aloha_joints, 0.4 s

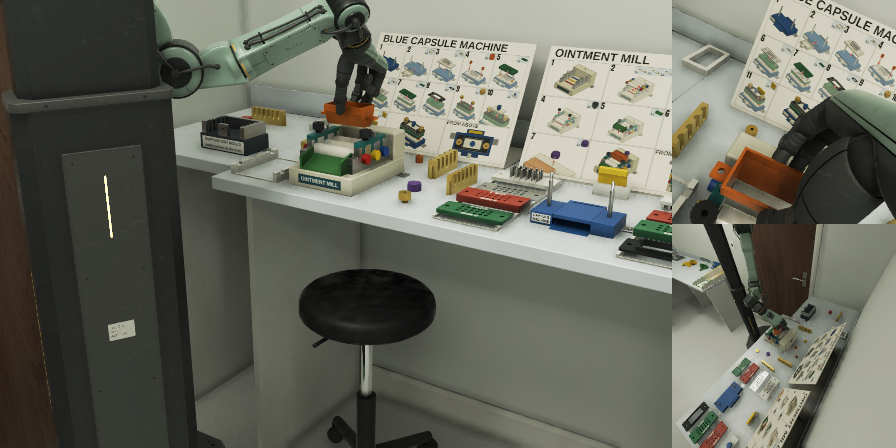R joints 109 24 90 36 -94 -32, 36 -573 164, 24 11 -96, 46 -89 1, 45, tips 20 24 149, 30 87 150, 8 87 149, -14 51 67. Torso joints 775. Base. Camera -1495 245 533, 83 -43 -35, -46 -89 -1
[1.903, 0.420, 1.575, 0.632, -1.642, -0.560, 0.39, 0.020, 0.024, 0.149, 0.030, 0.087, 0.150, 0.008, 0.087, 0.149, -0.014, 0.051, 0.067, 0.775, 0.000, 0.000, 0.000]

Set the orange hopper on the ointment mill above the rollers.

[1.915, 0.425, 1.539, 0.640, -1.629, -0.588, 0.26, 0.021, 0.042, 0.144, 0.030, 0.077, 0.148, 0.007, 0.078, 0.147, -0.014, 0.052, 0.067, 0.775, 0.000, 0.000, 0.000]
